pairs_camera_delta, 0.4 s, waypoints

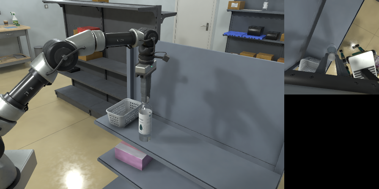R 16 14 1025, -1 90 43, -40 39 -83, 29. Camera 674, 1 -91 -42

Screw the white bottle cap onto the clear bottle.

position x=+0 y=+7 z=+4 rotation rx=-1.2 ry=+54.1 rz=+25.4 grip=-29
